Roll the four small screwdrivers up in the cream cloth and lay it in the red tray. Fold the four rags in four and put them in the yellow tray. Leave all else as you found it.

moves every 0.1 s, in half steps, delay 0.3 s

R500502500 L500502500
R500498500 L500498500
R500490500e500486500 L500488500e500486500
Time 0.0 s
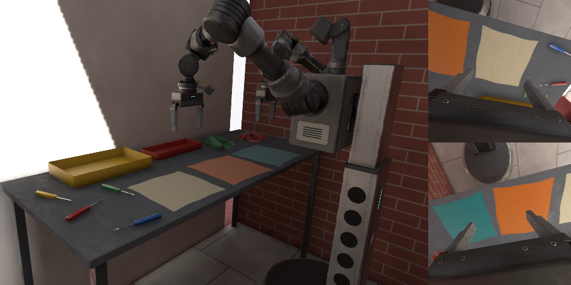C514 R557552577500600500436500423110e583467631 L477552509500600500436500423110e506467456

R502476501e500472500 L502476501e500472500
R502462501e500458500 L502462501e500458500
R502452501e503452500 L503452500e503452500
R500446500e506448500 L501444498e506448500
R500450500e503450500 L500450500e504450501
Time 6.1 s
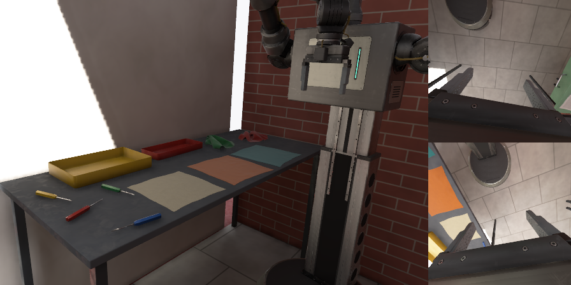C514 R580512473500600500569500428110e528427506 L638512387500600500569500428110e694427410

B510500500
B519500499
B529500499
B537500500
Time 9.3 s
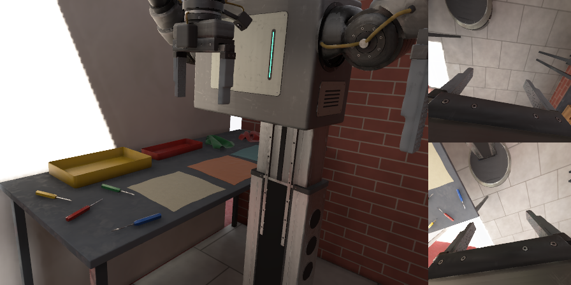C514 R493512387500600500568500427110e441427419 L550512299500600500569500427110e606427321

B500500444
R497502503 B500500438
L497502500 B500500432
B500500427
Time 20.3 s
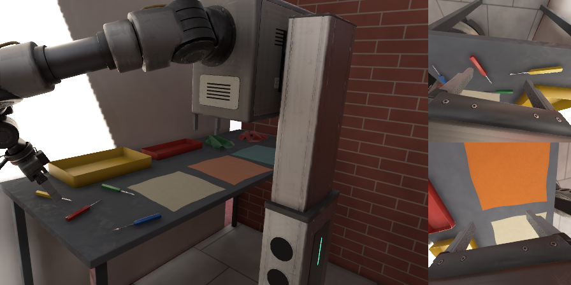C514 R492566561500600500577500436110e531470598 L384592455533589531439495579110e396508389

L453476549491562532500e493450591
L452472540491554529500e496452581
L454468535491546526500e501452567
L458468527492538522500e501458557
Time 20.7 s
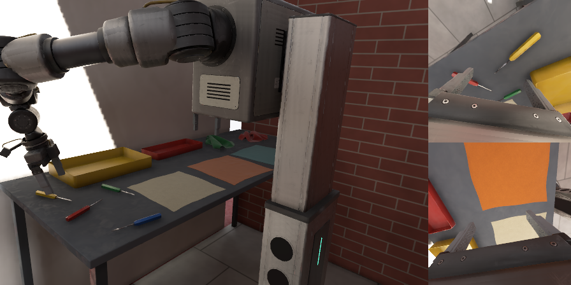C514 R492566561500600500577500436110e531470598 L377591470522596515489488599110e391501412

L465472520491530519500e504468541
L471478515494522513500e505474531
L482486508497514510500
L490494505
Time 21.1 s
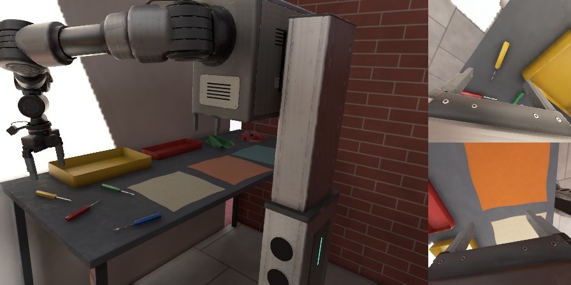C514 R492566561500600500577500436110e531470598 L368585477507600504524495597110e391491427

L499500502499502502500
hold
hold
hold
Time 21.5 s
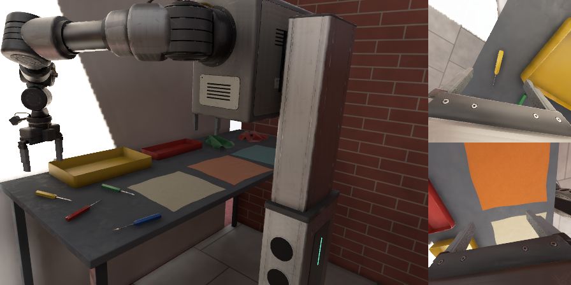C514 R492566561500600500577500436110e531470598 L364581480500600500535500594110e391488431

hold
hold
hold
L501504498
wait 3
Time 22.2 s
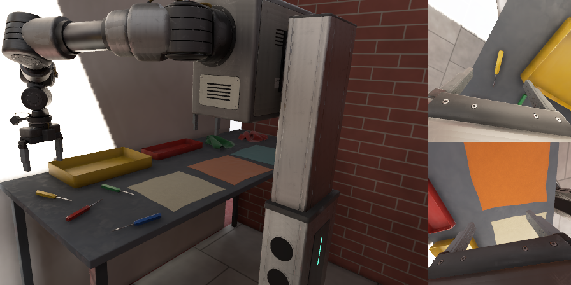C514 R492566561500600500577500436110e531470598 L364581480500600500535500594110e391488431

L500518500500500500488
L498538499500500500465
L498562499
L497578497502502501460
L498588499502502501460
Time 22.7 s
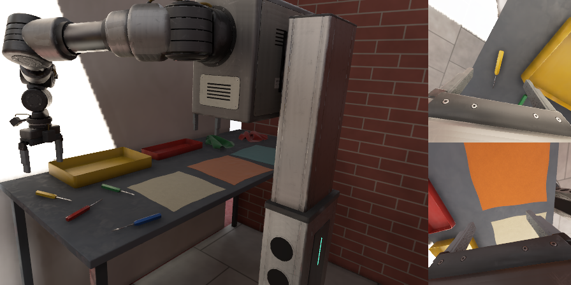C514 R492566561500600500577500436110e531470598 L364585479500600500535500594109e392490432

L498584499500502500465
L498564499
L498540499
L500518500502500501500
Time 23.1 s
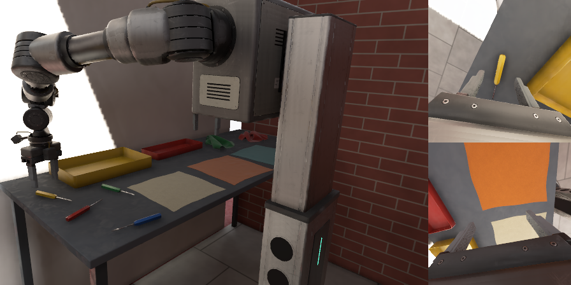C514 R492566561500600500577500436110e531470598 L363599479500600500536500593059e393498434

hold
hold
hold
hold
